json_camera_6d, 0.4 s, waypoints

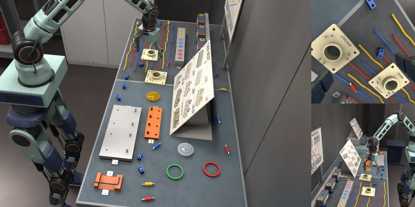R -40 -260 1533, -4 62 79, -84 -45 31, 127. Base. Camera 1001, 4 -71 -70
{"arm": {"position": [-0.040, -0.260, 1.533], "rotation": [-0.546, 0.645, -0.534, -0.837, -0.451, 0.311], "gripper": 0.127}, "base": [0.000, 0.000, 0.000]}

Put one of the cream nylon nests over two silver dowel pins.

{"arm": {"position": [-0.020, -0.344, 1.661], "rotation": [-0.123, 0.820, -0.559, -0.992, -0.115, 0.049], "gripper": 0.127}, "base": [0.000, 0.000, 0.000]}
